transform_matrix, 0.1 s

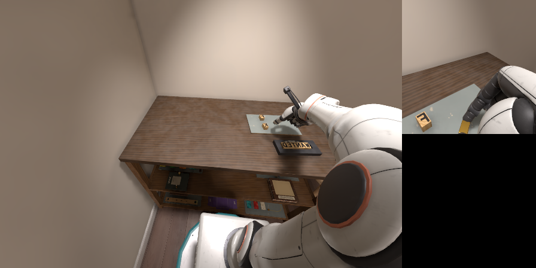R 616 -188 82, 40 28 -87, 61 -79 3, 7, tips 21 47 176, 22 87 178, 9 64 89, -14 61 80, -31 59 72. Base. Camera 21 165 546, 69 8 -72, 11 -99 0
matrix: 0.678 0.615 0.403 0.616 0.548 -0.788 0.281 -0.188 0.490 0.031 -0.871 0.082; gripper: 0.007; thumb: 0.021 0.047 0.176; index: 0.022 0.087 0.178; middle: 0.009 0.064 0.089; ring: -0.014 0.061 0.080; little: -0.031 0.059 0.072
base: 0.000 0.000 0.000

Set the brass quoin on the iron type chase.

matrix: 0.625 0.675 0.392 0.607 0.601 -0.737 0.309 -0.200 0.497 0.042 -0.866 0.083; gripper: 0.000; thumb: 0.022 0.057 0.174; index: 0.024 0.076 0.175; middle: 0.009 0.063 0.090; ring: -0.015 0.061 0.080; little: -0.030 0.059 0.073
